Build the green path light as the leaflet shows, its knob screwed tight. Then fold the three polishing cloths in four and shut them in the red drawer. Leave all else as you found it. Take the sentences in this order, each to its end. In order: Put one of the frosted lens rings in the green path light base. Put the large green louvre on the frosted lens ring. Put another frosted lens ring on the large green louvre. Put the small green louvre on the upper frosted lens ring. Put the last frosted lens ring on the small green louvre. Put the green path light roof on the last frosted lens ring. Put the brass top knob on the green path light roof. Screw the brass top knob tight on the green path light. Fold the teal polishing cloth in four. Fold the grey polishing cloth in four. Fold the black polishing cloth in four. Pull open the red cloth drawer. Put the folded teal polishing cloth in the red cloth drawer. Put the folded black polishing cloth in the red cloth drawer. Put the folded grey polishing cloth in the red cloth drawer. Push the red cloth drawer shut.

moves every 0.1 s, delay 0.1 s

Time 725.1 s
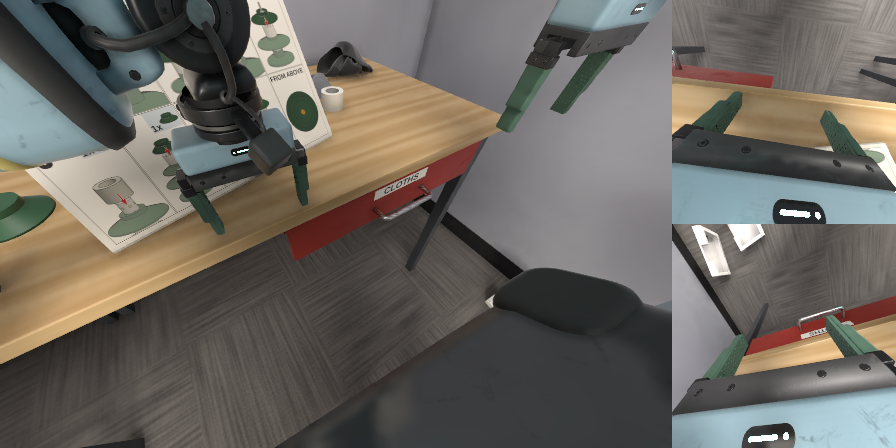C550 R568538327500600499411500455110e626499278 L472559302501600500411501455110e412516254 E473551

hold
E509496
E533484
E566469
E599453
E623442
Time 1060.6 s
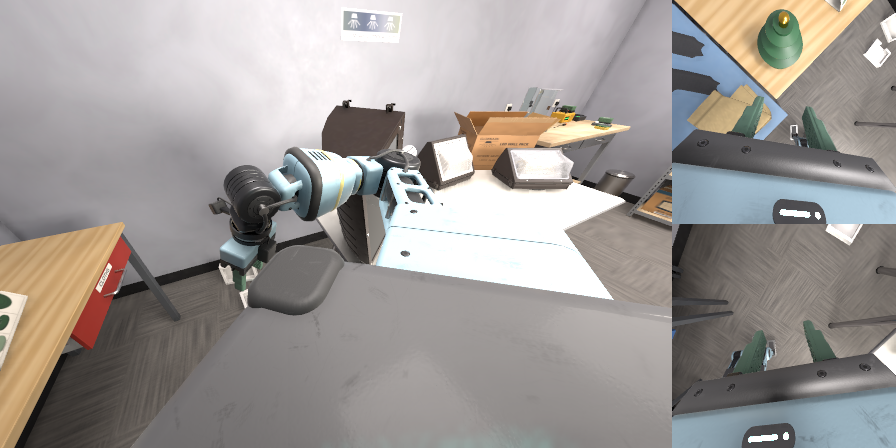C535 R451594329474596507528501596053e532550363 L364564186468592521554500584055e412553112 E431535

B465530500
B468528500
B474523500
B482516500
B491508500
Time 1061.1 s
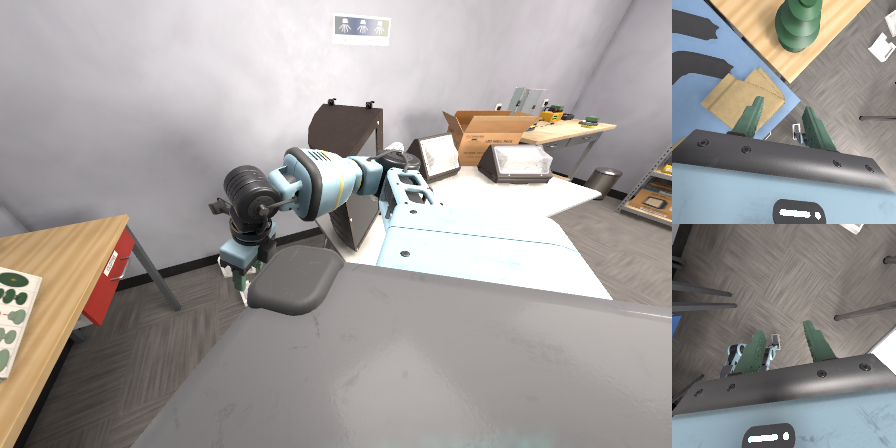C535 R451594330474596508528500596053e531550366 L364564186467592521554499584055e411553115 E431535

hold
hold
hold
hold
hold
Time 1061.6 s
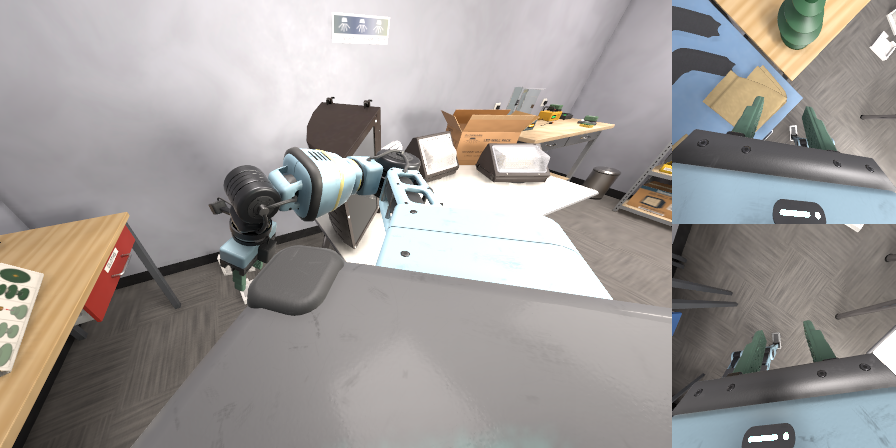C535 R451594329474596507528501596053e531550365 L364564186468592521554500584055e411553114 E431535

hold
hold
hold
hold
R499500497500500500503
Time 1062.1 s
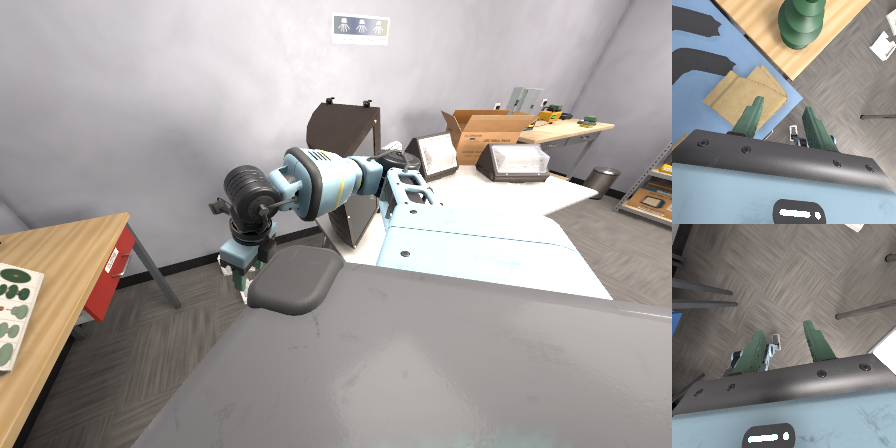C535 R451594329474596507528501596053e531550366 L364564186468592521554500584055e411553115 E431535

R490500486500498501500
R481500473501495503500
R477500467501494503500
R477499466501494503500
R477499467501495503500
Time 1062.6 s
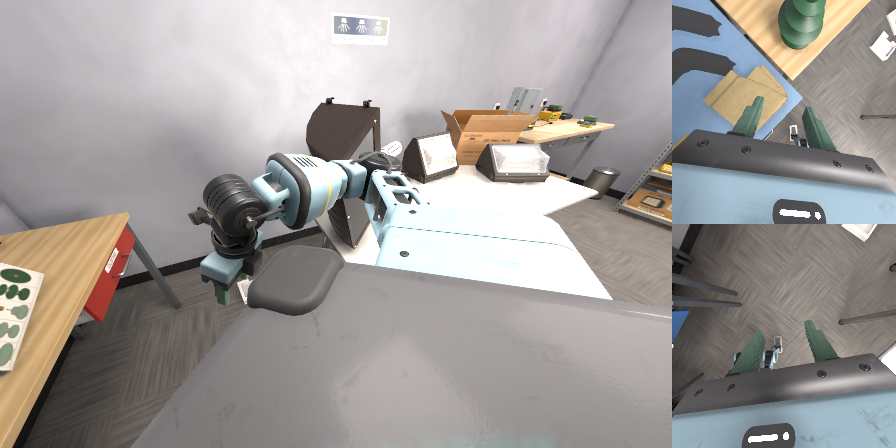C535 R443594318470595506522500598056e514552365 L364564186468592521554500584055e411553115 E431535

R477500467500495504500e459502492
R477500466500494504500e460501490
R477499466501494503500e460502488
R477499467501495503500e461502485
R479500469500495503500e466502485
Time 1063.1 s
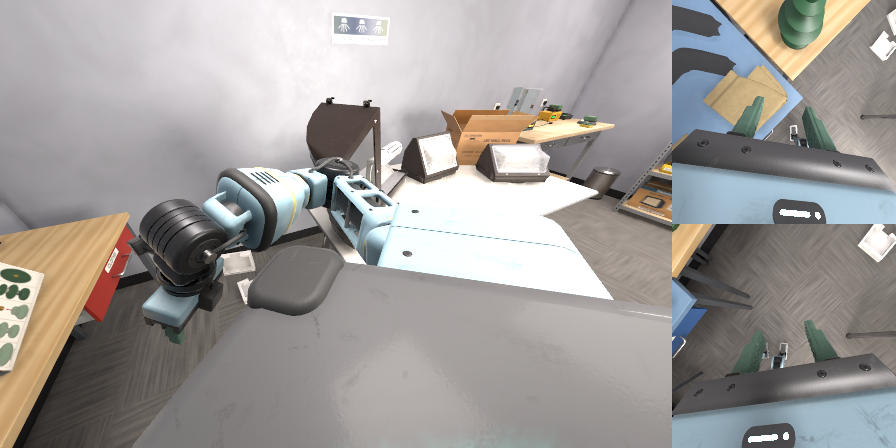C535 R430594300464593504512500599056e491553359 L364564186467592521554500584055e410553115 E431535

R487501481
R496500494500499501500
hold
hold
hold
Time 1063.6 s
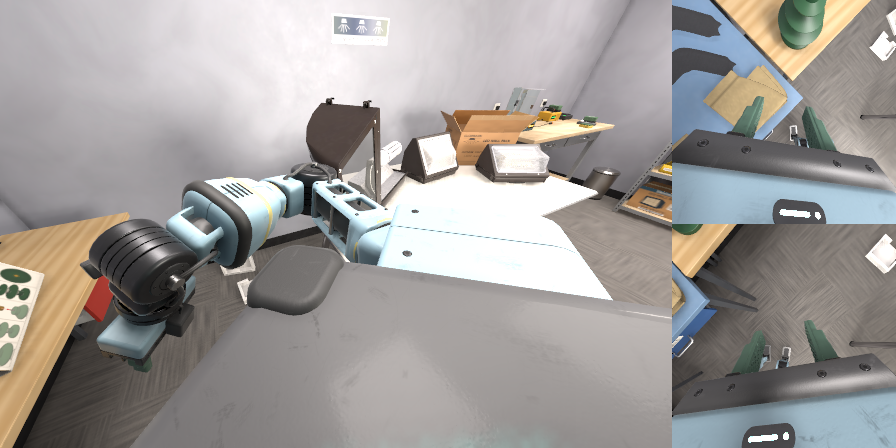C535 R425594293461592503508500600056e486554357 L364564186468592521554500584055e410553115 E431535

hold
E507500
E526500
E555500
E587500
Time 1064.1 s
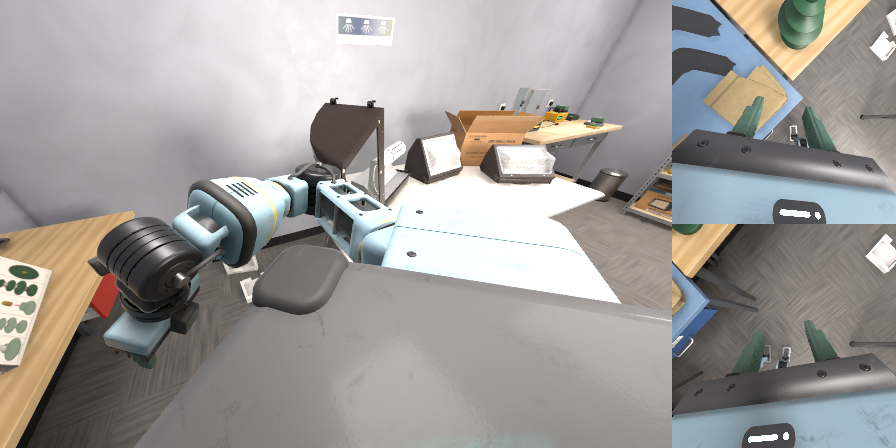C535 R430594297462592505514500599056e494554358 L362564194469592523559500581055e404553120 E435535

E616500
E638500
E651500
E653500
E645500
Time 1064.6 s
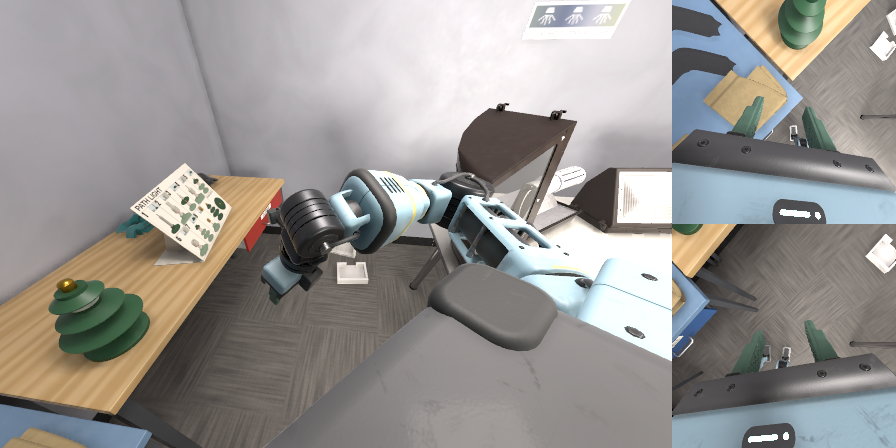C535 R489594324473592528573500569056e577554331 L372564285490592537596500526055e359553201 E473535

E627500
E600500
E567500
hold
hold
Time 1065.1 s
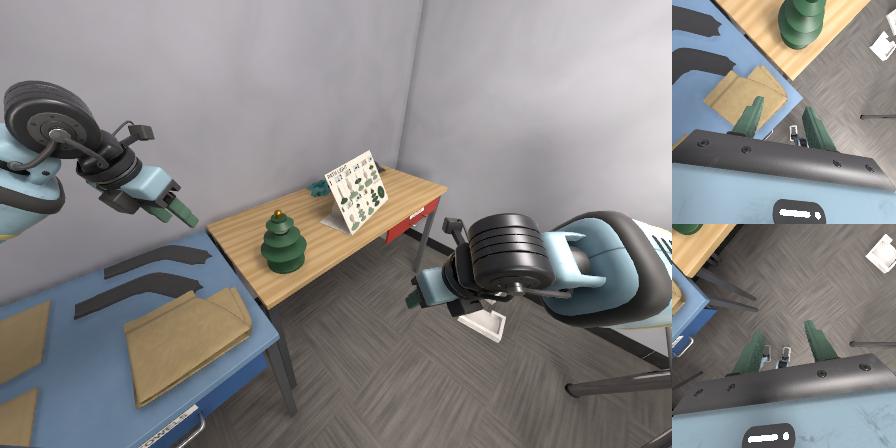C535 R546594311493592538599500517056e623554268 L426564345513592537595500468055e369553282 E507535

hold
hold
hold
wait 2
B504500502
B514501507
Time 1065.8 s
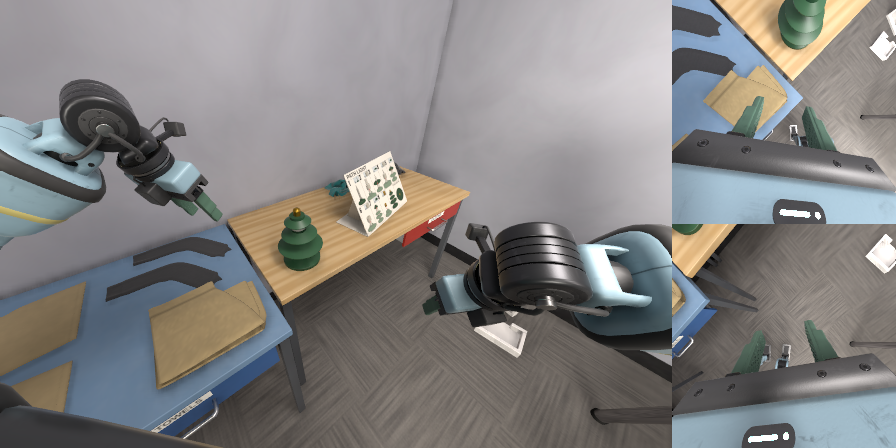C535 R548594310495592539599500514056e624554265 L430564347514592536594500466055e371553286 E509535

B527503514
B541505521
B551507527
B557508530
B559508531
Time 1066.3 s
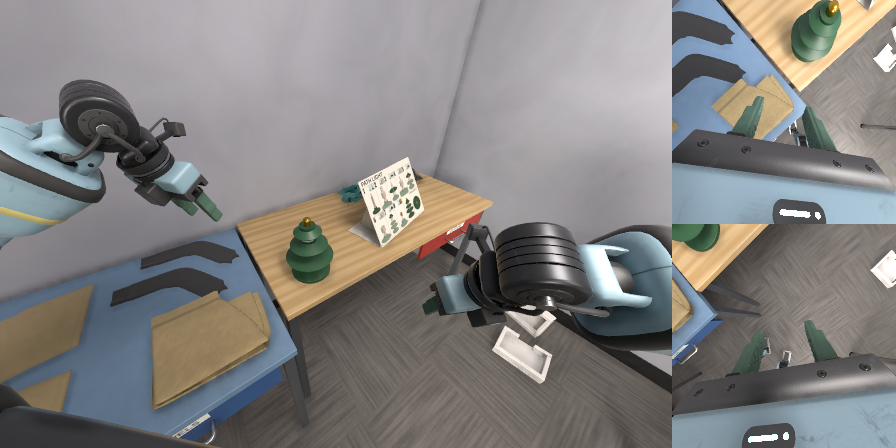C535 R548594310494592538599500514056e624554264 L430564347514592536594500466055e371553286 E509535

B558507530
B552506527
B542505522
B530504516
B516502509
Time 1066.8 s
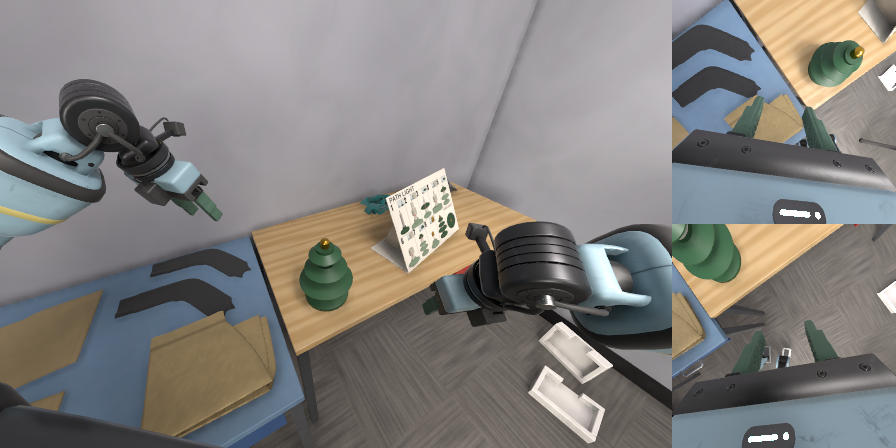C535 R548594310495592538599500514056e624554263 L430564347514592536594499466055e371553285 E509536

hold
B502497500
B506493500
B513490501
B518487501
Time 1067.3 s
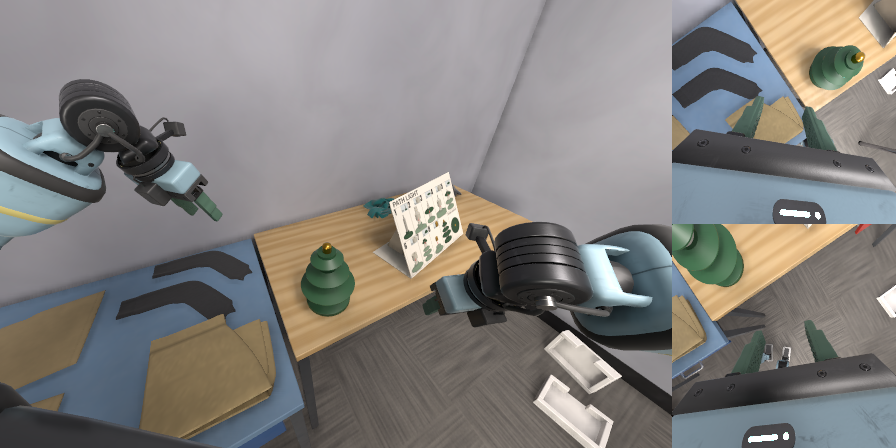C535 R548594310495592539599500514056e624554265 L430564347514592537594500465055e371554287 E509535

B522483502
B525480502
B528477503
B532475503
B535472503
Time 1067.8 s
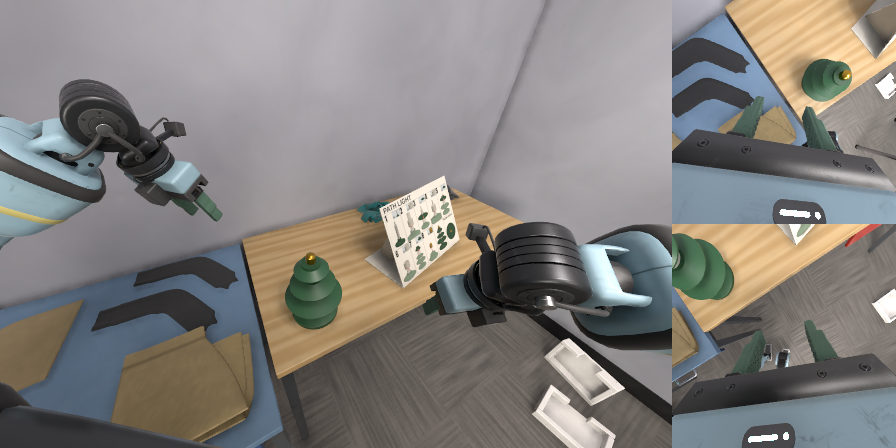C535 R548594310495592539599500514056e624554265 L430564347514592536594500465055e371553286 E509535

B538470503
B540468503
B542466503
B544465504
B546464504
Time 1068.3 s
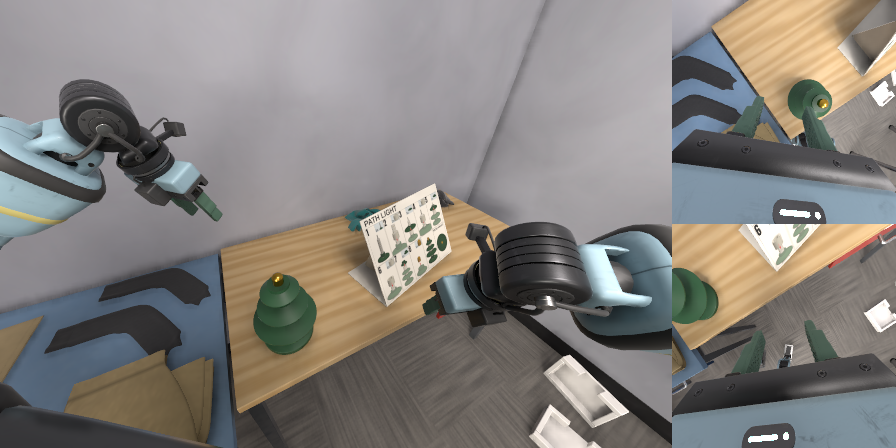C535 R548594310495592539599500514056e624554265 L430564347514592536594500465055e371553286 E509535

B547462504
B548461504
B548462504
B548462504
B548462504
